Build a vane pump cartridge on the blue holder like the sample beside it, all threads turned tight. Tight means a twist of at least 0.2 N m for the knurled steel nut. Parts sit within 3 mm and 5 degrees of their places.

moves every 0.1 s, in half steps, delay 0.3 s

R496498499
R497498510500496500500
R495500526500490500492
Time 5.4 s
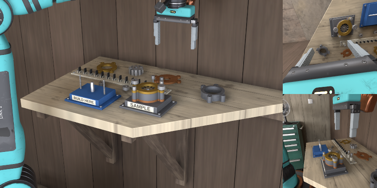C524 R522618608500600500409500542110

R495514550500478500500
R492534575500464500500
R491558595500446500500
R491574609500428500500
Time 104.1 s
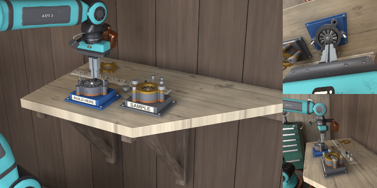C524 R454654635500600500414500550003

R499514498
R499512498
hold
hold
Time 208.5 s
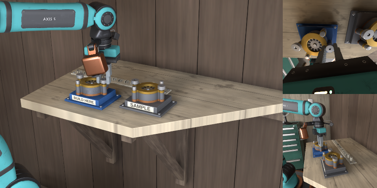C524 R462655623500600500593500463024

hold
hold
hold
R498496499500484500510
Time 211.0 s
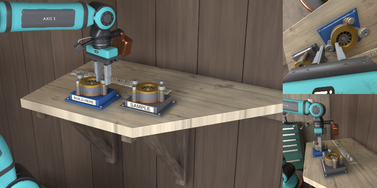C524 R462654623500600499422500563034

R499498498500368500500
R499498498499368502500
R498498499499368502500
R500498500499366502500
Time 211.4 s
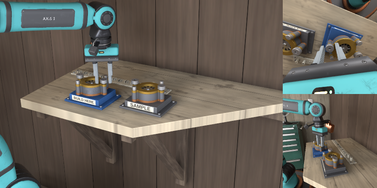C524 R462654623501600499401501490034

R500498500502366501500
R501498498500366500500
R499498498500366500500
R499500498500374500500
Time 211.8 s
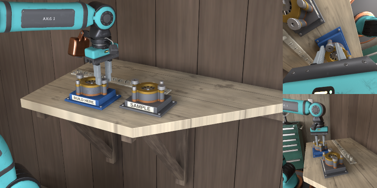C524 R462654623500600500436500423034

R499500498500410500500
R499498498500452500500
hold
hold
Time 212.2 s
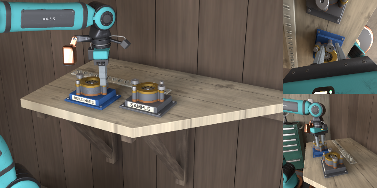C524 R462655623500600500507500400034

hold
hold
R500498500500500500478
hold
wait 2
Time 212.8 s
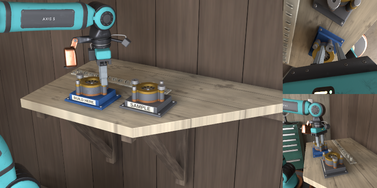C524 R462654623500600500520500402034

R500500500500524500500
R501500498500566500500
R501500498500606500500
R501498498500628500500
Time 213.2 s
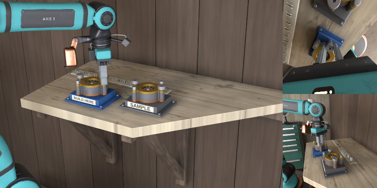C524 R462654623500600500520500402025

R501498498500636500500
R499498498500636500500
R499498498500638500500
R499498498500636500500
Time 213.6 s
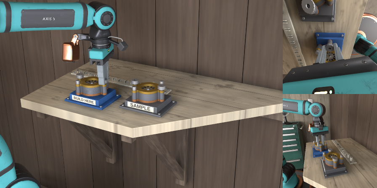C524 R462654624500600500463500407025

R499498498500636500500
R499498498500636500500
R499498498500636500500
R499498498500638500500
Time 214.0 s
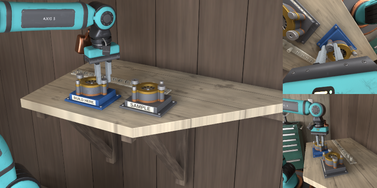C524 R462654624500600500408500462025

R497498497500638500500
R497498497500636500500
R497498497500636500500
R497498497500636500500
